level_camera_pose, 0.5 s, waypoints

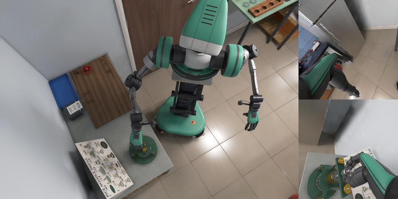R -129 1311 254, -1 100 0, -8 0 -100, 20, tips 15 29 124, 24 65 125, 6 64 125, -10 43 56, -22 42 51. L 631 1488 431, 0 100 2, 1 -2 100, 96, tips 15 12 123, 21 -101 126, 4 -106 126, -13 -107 122, -28 -104 102. Base. Camera 1609, -5 92 39, 100 5 0
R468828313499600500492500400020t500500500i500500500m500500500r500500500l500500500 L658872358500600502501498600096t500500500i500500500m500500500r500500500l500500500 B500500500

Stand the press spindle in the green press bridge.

R468828313500600500437500422005t502515496i499492498m501492497r500499500l501500500 L658872358499600501501499600096i500496499
